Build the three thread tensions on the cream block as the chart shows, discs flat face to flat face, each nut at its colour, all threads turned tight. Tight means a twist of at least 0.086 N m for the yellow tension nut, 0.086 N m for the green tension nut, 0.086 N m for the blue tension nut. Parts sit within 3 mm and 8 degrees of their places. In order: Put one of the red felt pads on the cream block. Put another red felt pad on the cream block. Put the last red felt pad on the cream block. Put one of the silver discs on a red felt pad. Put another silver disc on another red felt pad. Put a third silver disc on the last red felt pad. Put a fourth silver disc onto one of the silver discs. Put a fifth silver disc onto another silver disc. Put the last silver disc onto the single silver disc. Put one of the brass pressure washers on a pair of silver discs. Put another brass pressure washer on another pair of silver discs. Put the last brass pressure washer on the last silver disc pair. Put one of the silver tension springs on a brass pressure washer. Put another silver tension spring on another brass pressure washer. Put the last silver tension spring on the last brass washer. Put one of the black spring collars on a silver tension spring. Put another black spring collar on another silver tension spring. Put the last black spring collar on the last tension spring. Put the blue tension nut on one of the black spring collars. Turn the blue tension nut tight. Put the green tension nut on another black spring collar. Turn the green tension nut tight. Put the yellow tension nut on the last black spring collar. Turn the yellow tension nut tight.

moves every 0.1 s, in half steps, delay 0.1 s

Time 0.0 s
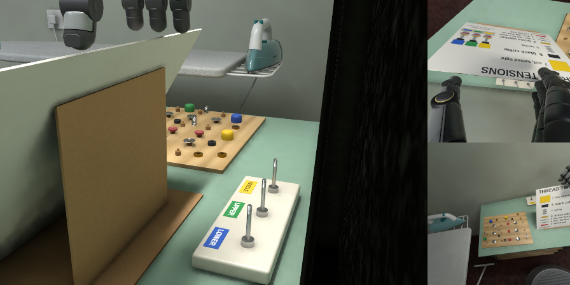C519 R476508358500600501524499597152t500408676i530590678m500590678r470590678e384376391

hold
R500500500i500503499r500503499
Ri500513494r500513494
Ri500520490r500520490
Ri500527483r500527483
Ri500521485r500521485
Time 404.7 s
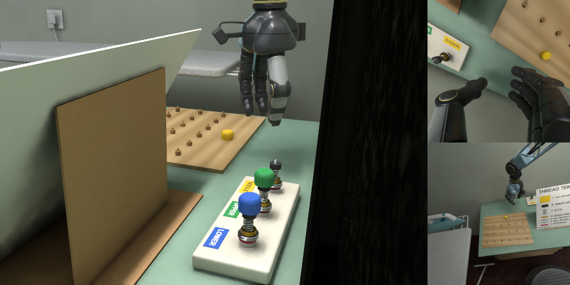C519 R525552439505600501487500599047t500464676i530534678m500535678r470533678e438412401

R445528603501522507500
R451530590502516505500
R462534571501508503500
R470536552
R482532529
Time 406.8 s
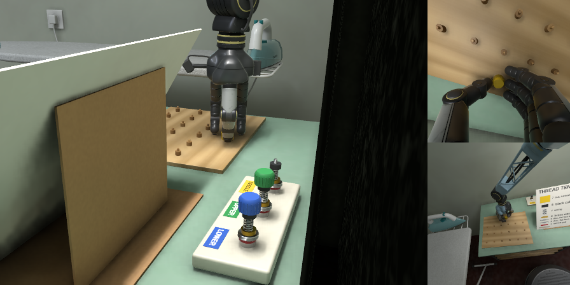C519 R509572469500600500504500600024t500475676i530520678m500523678r470522678e446417423

Ri500498500m500497500r500498499
Ri500499500
Rm500496499
R500498500
R500496500
R500486500
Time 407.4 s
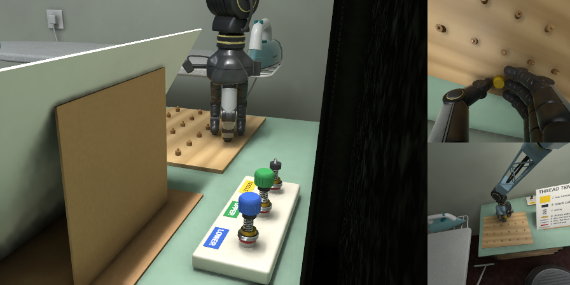C519 R509572469500600500504500600023t500476676i530518678m500523678r470520677e446417423

R500476500
R500470500
R498470499
R501476498
R501488498
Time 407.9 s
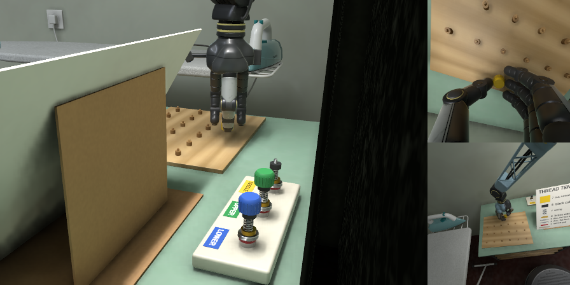C519 R508566469500600501504499600023t500476676i530518678m500523678r470520677e443413422

hold
hold
R500498500
R502486495500498500500
R507474485
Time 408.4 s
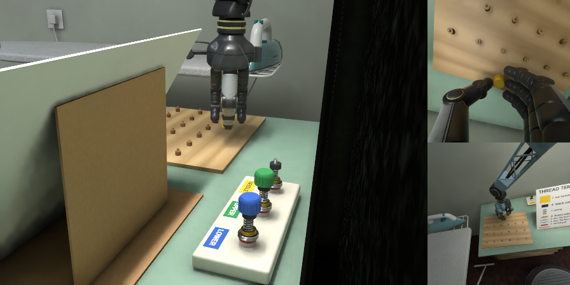C519 R509565469500600500504500600023t500476676i530518678m500523678r470520677e443412422

R516468465500496500500
R526468446499494502500
R540474421499490502500
R549480406500484500500
R547486394500480500500
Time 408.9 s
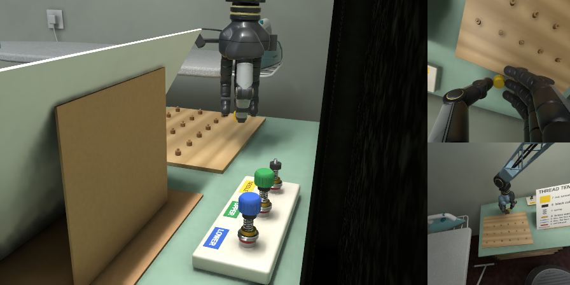C519 R516557455499600500497500600023t500476676i530518678m500523678r470520677e440411414

R544486388500480500500
R534486384500478500500e489518423
R524486382500478500500e484516423
R511488382500478500500e477510428
R502488387500480500500e474504436
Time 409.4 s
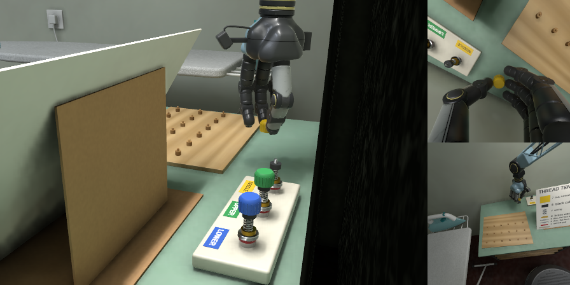C519 R525554425499600500477500597023t500476676i530518678m500523678r470520677e438415395

R496490397498484499500e473502442
R495492408498488499500e476502450
R495498428500492500500e482504461
R496502441500494500500
R496510461
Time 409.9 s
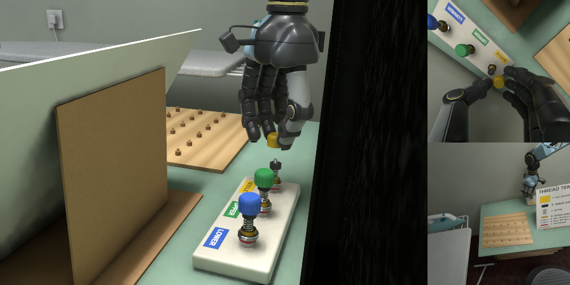C519 R525552401500600500465500594023t500476676i530518678m500523678r470520677e432417380

R498514479
R499510493
R499504497
hold
hold
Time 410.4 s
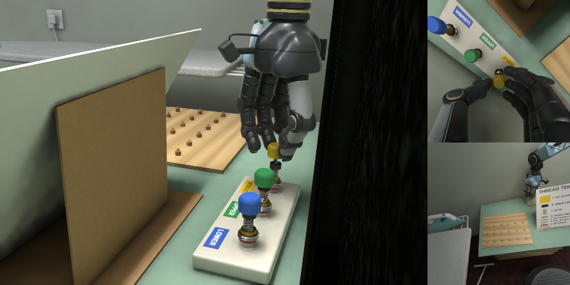C519 R524554397500600500465500594023t500476676i530518678m500523678r470520677e432418377

hold
R500500500
R500502500
R502504501
R502504501
R500504500
R498504499
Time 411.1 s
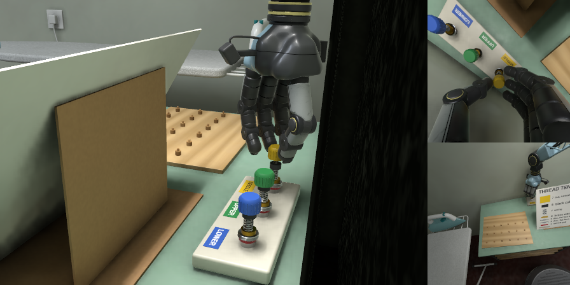C519 R524555397500600500465500594023t500476676i530518678m500523678r470520677e432419377

R500504500
R500504500
R500504500
R500504500
hold
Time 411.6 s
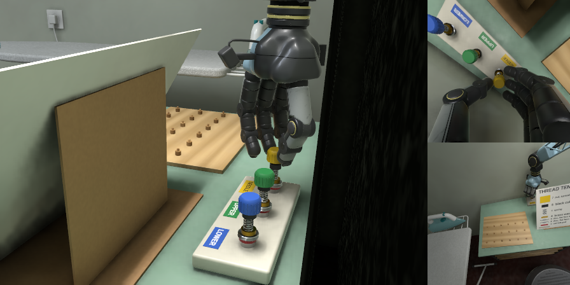C519 R524556397500600500465500594023t500476676i530518678m500523678r470520677e432419377

R500500500
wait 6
R500500500500498500500t500501500m500498500
Rt500499500m500501500
R500500500501498498500i500501500r500501500
R500500500502496496500t500499500m500501500
R498500499503488493500t500499500i500502500m500501500r500502500
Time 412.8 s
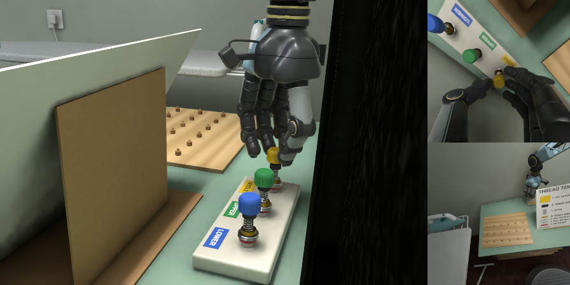C519 R524556397500600500463500593025t500476676i530519678m500524678r470520677e432419377

R496500498506482487500t500498500i500503500m500502500r500503500
R495500498507478484500t500496500i500505500m500504500r500505500
R495500498510474483500i500506500
R496502498511474485500t500497500i500505500m500501500r500503500
R497502497510478487500r500502501
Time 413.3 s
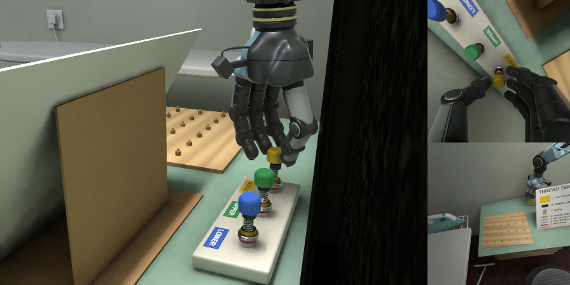C519 R524556397511599506448500586032t500472676i530524678m500528678r470525678e426417370

R499502497507486490500
R498500499
Ri500501501
hold
Rt500502500i500499500m500498500r500497500
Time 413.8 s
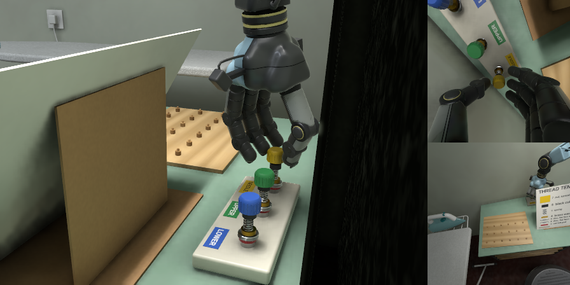C519 R523556397517598513439500580033t500471676i530527678m500528678r470527678e422419363

R499500502500502500500t500505500i500495500m500494500r500494500
Rt500505500i500494500
R499500502500504500500t500505500i500495500m500494500r500494500
Rt500501500i500499500m500499500r500499500
R498498499500504500500t500503499i500499499m500498499r500499499
R498500499500508500500t500506498i500498499m500497499r500498499
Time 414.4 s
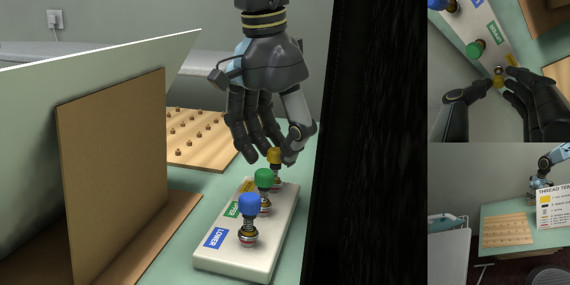C519 R523556397517598512441500581024t500475676i530522678m500522679r470520678e422418364

R499500502500526500500
R499500502500546500500t500506498m500496498r500497499
R498498505500564500500i500498500m500495499
R498498505500574500500
R499498506500580500500m500495499
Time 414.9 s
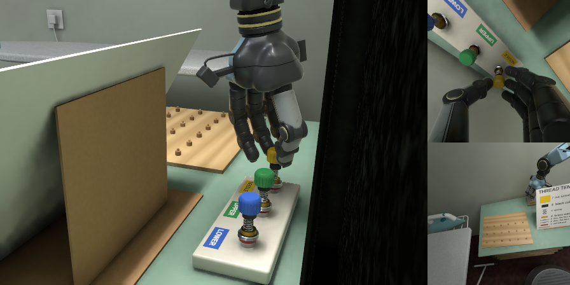C519 R523556397520598507469500595023t500476676i530520677m500522678r470518677e424412373

R500498504497582501500
R500498504497582501500
R502498505498584499500
R500498504498586499500
R502498505497584501500
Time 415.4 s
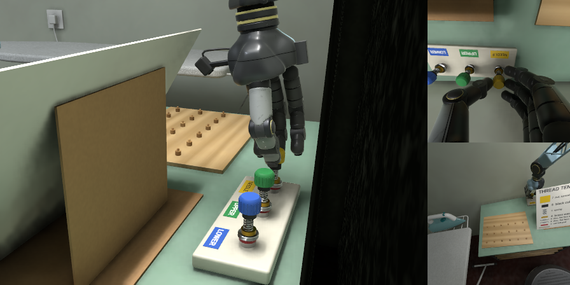C519 R523556397519598493535500594023t500476676i530519677m500522679r470517677e430404398

R502500505499576502500
R501498503500554500500
R501498503498526499500
hold
hold
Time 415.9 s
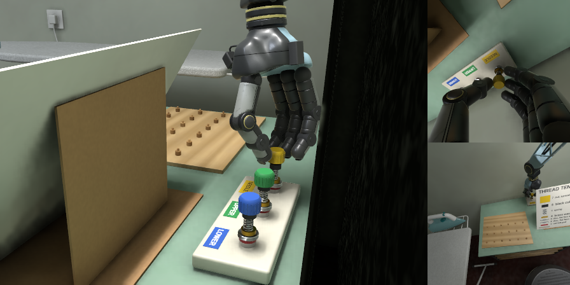C519 R523556397511598483584500555023t500476676i530519677m500522679r470517677e435405413

hold
R500498500t500503499m500497499
R501498498500494500500t500501500m500499500
R501500498500474500500t500499500i500501500m500501500r500501500
R498500499500452500500t500499500m500501500
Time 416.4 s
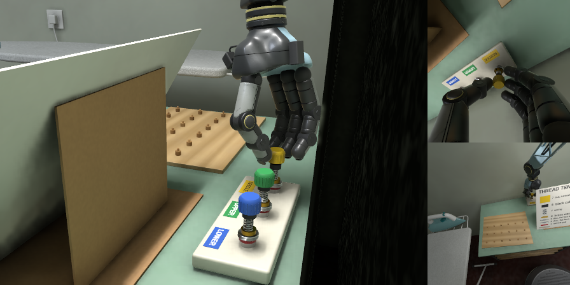C519 R524556397512598483582500558024t500475676i530519677m500523679r470517677e435405413

R497500497500432500500t500499500i500502500m500502500r500502500
R497500497502418501500i500502500m500502500r500502500
R498500495502414501500t500495499i500506500m500505500r500506500
R498500495502414501500t500494499i500506500r500507500
R499500497502416501500t500496500i500505501m500502500r500506501
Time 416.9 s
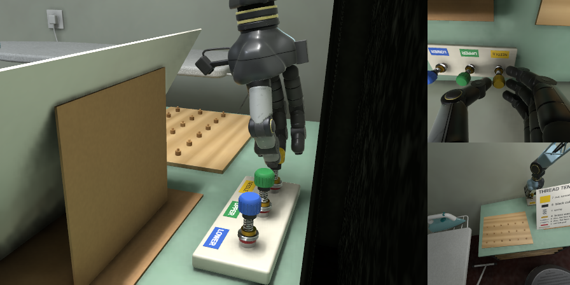C519 R523556397520598494527500596031t500472676i530523677m500527679r470522677e430405397

R499500497502418501500t500499500m500500499r500504501
R500502496502420501500i500502500
R500502496503422499500i500501500e477550400
R500502496503426499500r500501500
R501500498502446501500
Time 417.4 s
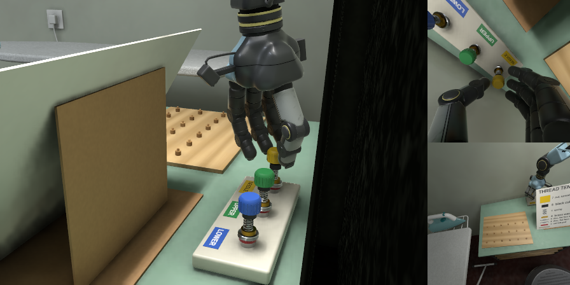C519 R523556397518598509455500589034t500469676i530527678m500527678r470527678e424413371

R500500500500474500500
R501500503
hold
hold
R500500500500502500500t500503500i500496500m500497500r500497500
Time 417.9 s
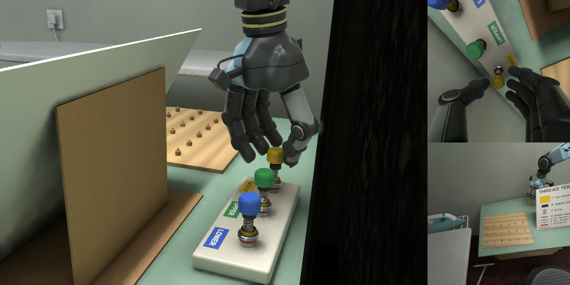C519 R523556397516598512439500580034t500469676i530527678m500527678r470527678e423419364

R500500500500504500500t500506500i500495500m500495500r500496500
Rt500509500i500495500r500496500
R500500500500504500500t500504500i500495500m500495500r500496500
Rt500499500i500496500m500495500r500496500
R497500501500506500500m500501500r500496500
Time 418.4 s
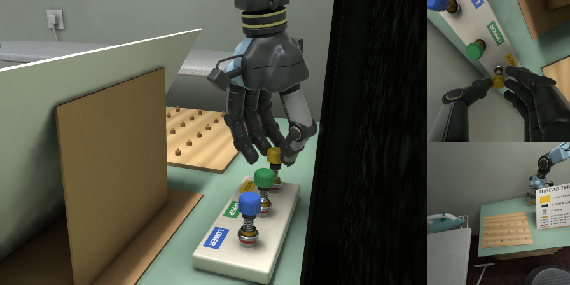C519 R523556397517598512442500581024t500475676i530521678m500523678r470522678e423418364

R499500502500526500500t500504499i500500499m500499499r500501500
R499500502500548500500t500507498i500499499m500498499r500500499
R500498504500564500500t500507498
R498498504500574500500m500497499
R500498504500580500500t500505499
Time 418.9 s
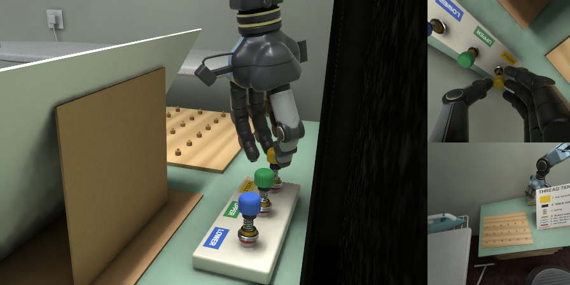C519 R523556397520598505476500597023t500476675i530519677m500523678r470520677e424412373

R500498504498582499500m500496499
R500500504498582499500
R502498505498584499500
R503498503497586501500i500499500
R503498503497582501500
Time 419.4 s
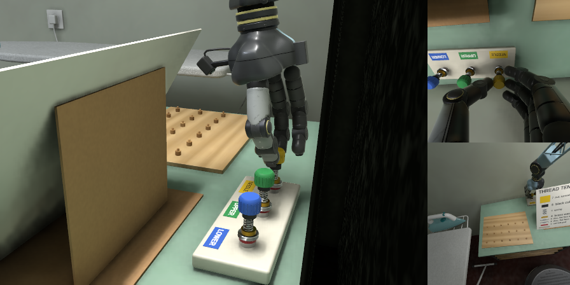C519 R523556397518598490549499587023t500477675i530519677m500523678r470520677e431404398

R503500503498576499500m500495499
R501498503500556500500
R502498501499526502500
hold
Rr500499500
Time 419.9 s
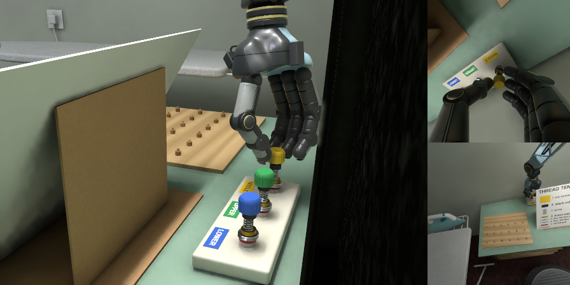C519 R523556397511598483584500555023t500477676i530518677m500523678r470520677e435405413

hold
Rt500503499m500498499
R500500500500498500500t500501500m500501500r500501500
R500500500500486500500t500499500i500501500
R500500500500464500500m500501500r500502500
R499500497500440500500t500499500i500502500m500501500r500502500
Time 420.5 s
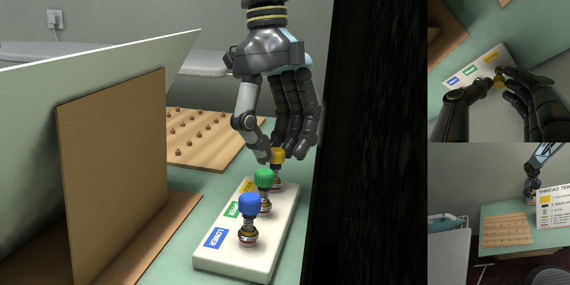C519 R523556397511598483581501558025t500476676i530518677m500524678r470520677e435405412

R497500497500424500500t500499500i500502500m500502500r500502500e473498422
R497500497501416498500t500496499i500505500m500504500r500505500
R497500497503414499500r500503500
R499500497502414501500t500497500i500505500m500502500
R500500496502418501500i500504501r500502501
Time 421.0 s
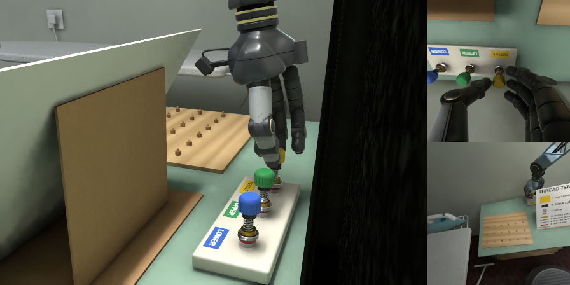C519 R523556397520598494527501596032t500472675i530523677m500527678r470525677e429405393

R500502496502420501500
R499502497502420501500i500502501r500502501
R499502497502424501500
R502500496503434499500i500501500
R501500498503460499500
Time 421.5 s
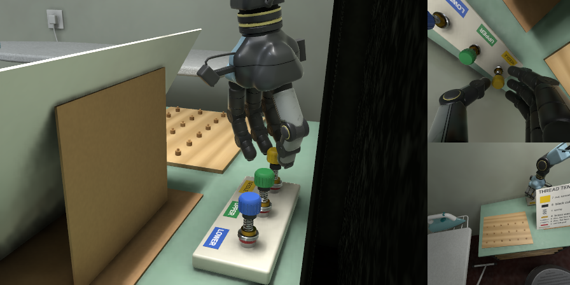C519 R523556397518598509455500589034t500471676i530527678m500528678r470527678e424415369

hold
R499500502500498500500
hold
Rt500502500i500498500m500497500r500498500
R502500501500502500500t500505500i500495500m500494500r500495500
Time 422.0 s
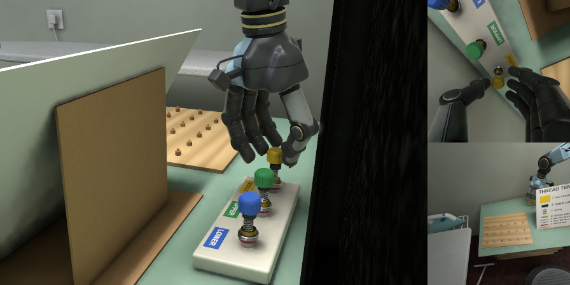C519 R523556397516598513439500580034t500471676i530527678m500528678r470527678e422419363

Ri500495500
R502500501500504500500t500505500i500495500m500494500r500495500
R500498500500504500500t500501500i500499500m500499500r500499500
R499498502500504500500t500503499i500499500m500498499
R500500500500506500500t500505498i500499499m500497498r500499499
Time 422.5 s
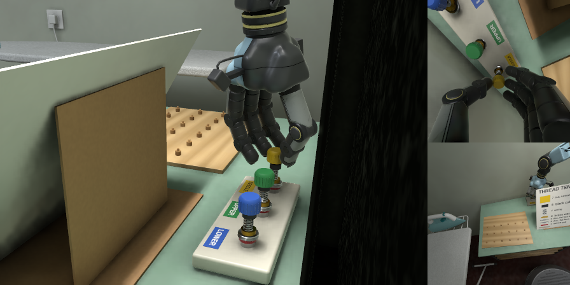C519 R523556397517598512441500581024t500475676i530521678m500523679r470521678e422419364

R499500502500526500500
R499500502500548500500t500506498i500497499m500496499r500497499
R498498504500564500500m500495499r500498500
R498498504500574500500
R498498504498580499500
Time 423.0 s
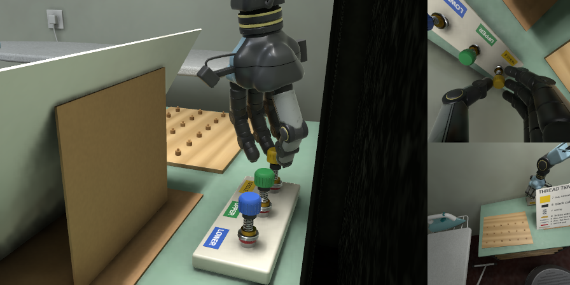C519 R523557397519598507469499595023t500476675i530519677m500522678r470519677e424413373

R500498504498582499500
R500498504498582499500
R500498504499584502500
R501498503499586502500m500495499
R501498503497584501500
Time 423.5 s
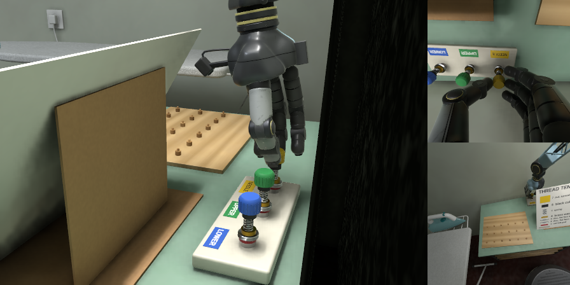C519 R523557397519598492542499591023t500476675i530519677m500522678r470519677e430405397

R501498503498576499500
R502498501498554499500m500494498
R502500501497526501500
hold
hold
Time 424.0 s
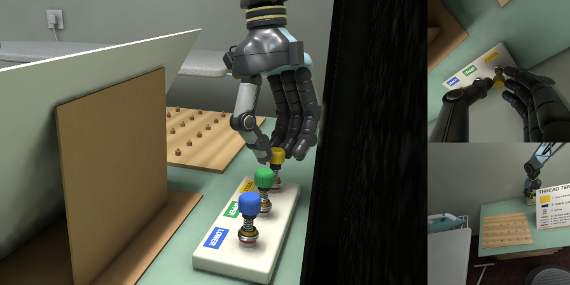C519 R524556397511598483584500555023t500477675i530519677m500523678r470519677e435405413

R500498500
Rt500502499m500497499
R500498500500498500500t500499500m500499500
R500500500500484500500i500501500m500501500r500501500
R498500499500464500500
R498500499500442500500t500499500i500502500m500501500r500502500
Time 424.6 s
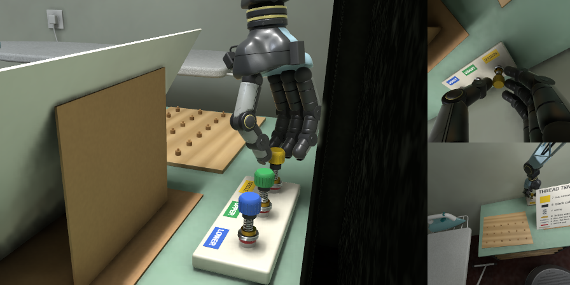C519 R524556397512598483581501558025t500475676i530519677m500523678r470519677e435405413

R497500497502424501500i500502500m500502500r500502500
R497500497502416501500t500496500i500505500m500504500r500505500
R498500495502414501500t500496500i500504500r500504500
R499500497503414499500t500497500i500505501r500505501e469522392
R499500497503416499500t500499500
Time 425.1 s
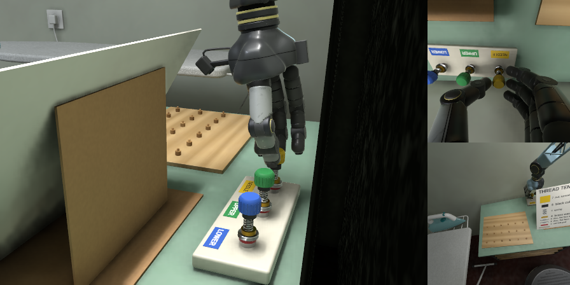C519 R523556397519598494527501596031t500472676i530523677m500527678r470523677e430405394

R500500496502418501500
R501500498502420501500i500502500r500502500
R501502498502426501500
R500502496503434499500
R501500498503460499500
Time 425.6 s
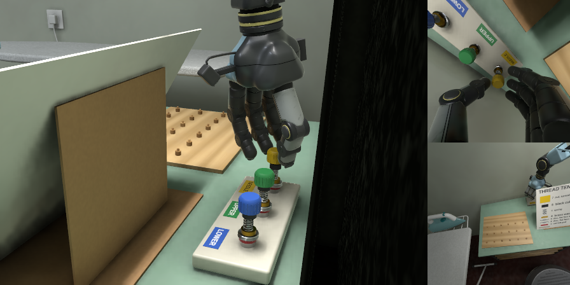C519 R523556397518598509455500589033t500471676i530527678m500527678r470527678e424415370

R501500498500486500500
R499500502500498500500
R499500502
hold
hold
